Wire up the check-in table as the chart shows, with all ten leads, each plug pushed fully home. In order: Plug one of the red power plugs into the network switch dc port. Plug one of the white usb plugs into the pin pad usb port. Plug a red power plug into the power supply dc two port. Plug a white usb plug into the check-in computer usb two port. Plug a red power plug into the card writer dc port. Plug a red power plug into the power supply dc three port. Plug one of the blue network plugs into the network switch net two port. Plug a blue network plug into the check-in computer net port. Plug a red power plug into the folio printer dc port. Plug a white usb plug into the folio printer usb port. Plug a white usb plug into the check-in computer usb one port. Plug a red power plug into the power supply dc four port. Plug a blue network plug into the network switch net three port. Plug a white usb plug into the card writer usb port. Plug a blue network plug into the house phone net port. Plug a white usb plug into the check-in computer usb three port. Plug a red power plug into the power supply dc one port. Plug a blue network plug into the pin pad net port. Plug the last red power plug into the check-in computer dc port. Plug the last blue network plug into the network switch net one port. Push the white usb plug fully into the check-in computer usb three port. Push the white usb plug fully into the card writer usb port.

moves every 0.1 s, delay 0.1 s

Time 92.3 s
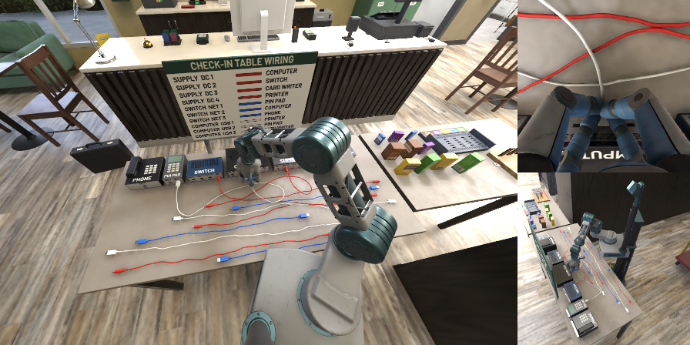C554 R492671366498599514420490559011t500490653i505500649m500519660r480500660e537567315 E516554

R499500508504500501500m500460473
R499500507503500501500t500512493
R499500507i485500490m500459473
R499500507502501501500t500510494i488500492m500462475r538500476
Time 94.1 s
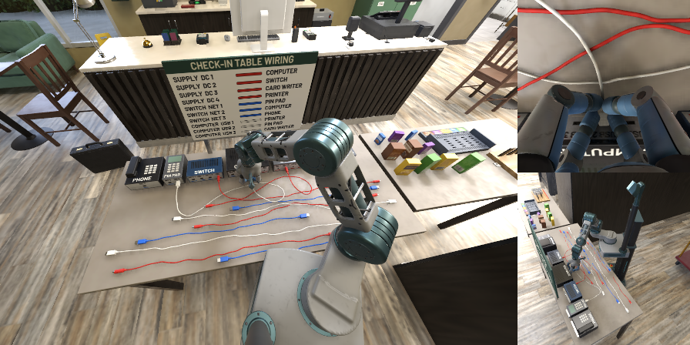C554 R493671366497598520420486559020t500481656i515500655m500520661r479500661e537566312 E516554

Rt500514493i482500489m500465479r535500479
Rt500520488i472500481m500456469r544500470
Ri478500485
Rt500507496i489500493m500463477r536500478
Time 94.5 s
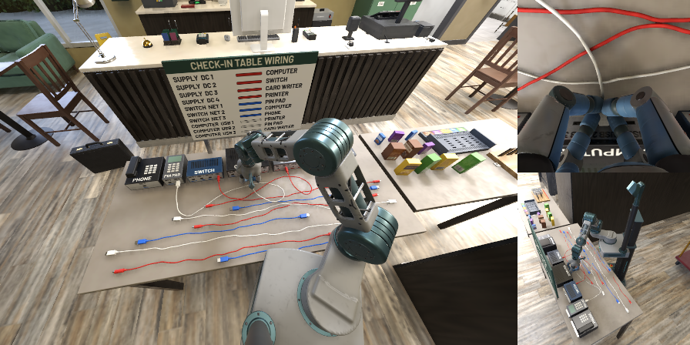C554 R493671366497598520420486559012t500489652i506500650m500519661r480500661e537566312 E516554

Rt500501500i498500499m500472485r528500485
Rt500495502i507500503m500481491r519500491
Rt500492503i511500505m500487494r513500494
Rt500493503m500486494
Rt500502499i497500499m500476488r523500488
Rt500514493i481500489m500464478r536500478
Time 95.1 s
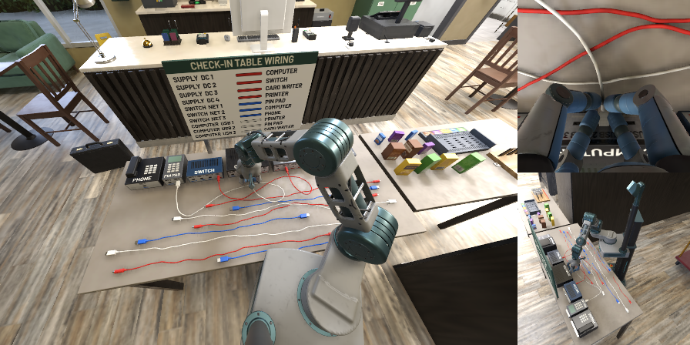C554 R493671366497598520420486559020t500482656i515500654m500520661r479500661e537566312 E516554

Rt500520489i473500482m500456470r544500470
Ri479500485
Rt500508495i488500492m500462475r538500476
Rt500502499i497500498m500470483r530500484
Rt500496502i505500503m500479490r521500490
Rt500491504i512500505m500487494r513500494
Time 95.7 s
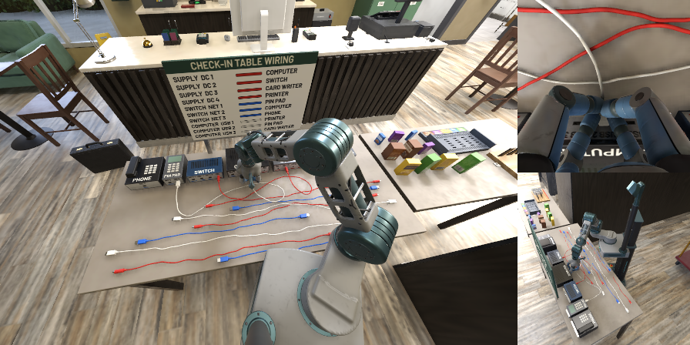C554 R493671366497598520420486559013t500488653i507500650m500520661r480500661e537566312 E516554

Rr513500494
Rt500499501i503500502m500482492r518500492
Rt500511495i486500493m500468483r531500483
Rt500520489i473500483m500457471r543500472
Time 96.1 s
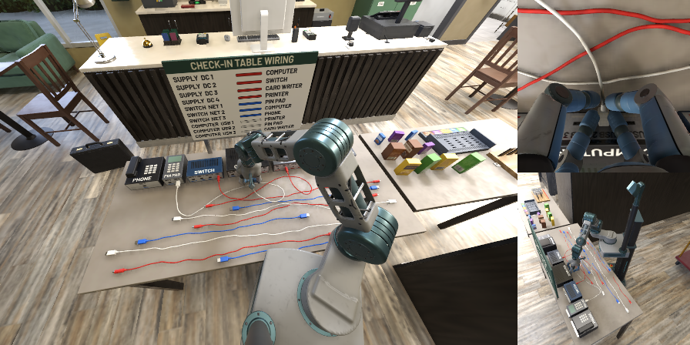C554 R493671366497598520420486559017t500484655i513500653m500520661r479500661e537566312 E516554

Rt500517489i475500483m500456469r544500470
Rt500511493i484500489m500459472r541500473
Rt500504497i493500495m500467480r533500480
Rt500498501i502500501m500475487r524500488
Rt500493504i511500505m500485493r515500493
Rt500492504i511500505m500487494r513500494
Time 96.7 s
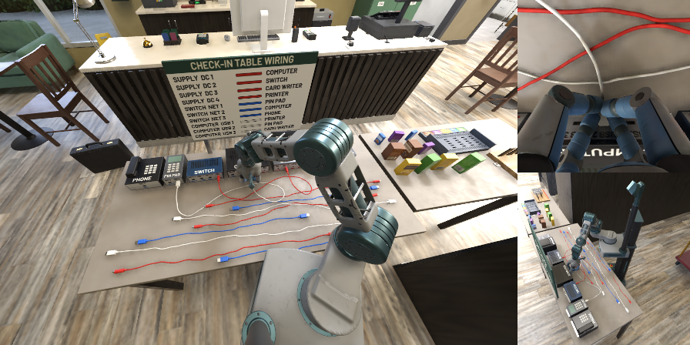C554 R493671366497598520420486559014t500487653i508500651m500520661r480500661e537566312 E516554

Rm500486494
Rt500505497i494500496m500475487r525500487
Rt500516491i479500487m500462477r537500477
Rt500520488i472500482m500456469r544500470
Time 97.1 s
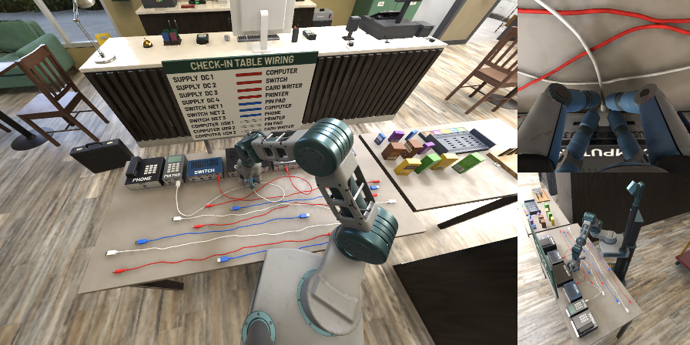C554 R493671366497598520420486559014t500487653i509500650m500520661r480500660e537566312 E516554

Rt500514492i480500487
Rt500507496i489500493m500463476r537500477
Rt500501500i498500499m500471484r529500484
Rt500495503i506500504m500480491r520500491
Rt500491504i512500505m500487494r513500494
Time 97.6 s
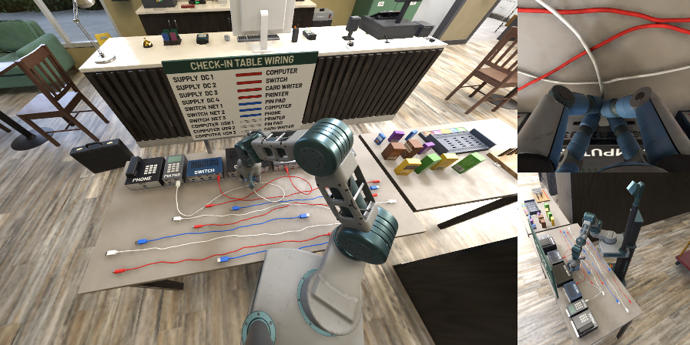C554 R493671366497598520420486559016t500485654i509500651m500520661r479500661e537566312 E516554

Rt500493503r513500494
Rt500499501i503500502m500482492r518500492
Rt500511495i486500493m500468483r531500483
Rt500520489i473500483m500457471r543500472
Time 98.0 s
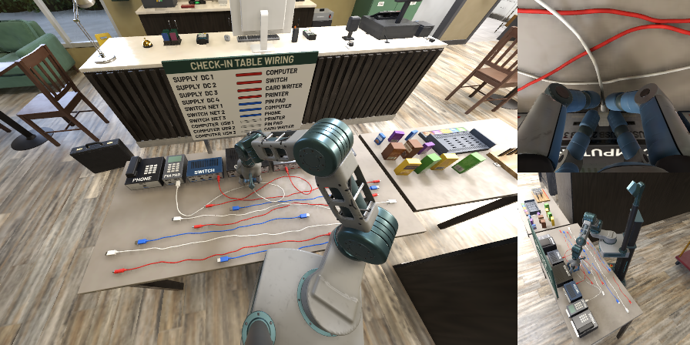C554 R493671366497598520420486559014t500487653i509500651m500519661r480500661e537566312 E516554

Rt500518489i475500483m500456469r544500470
Rt500512492i483500487m500459472r541500472
R500500499501500500500t500503497i494500495m500470480r530500481
R500500498t500489503i512500504m500493492r508500492
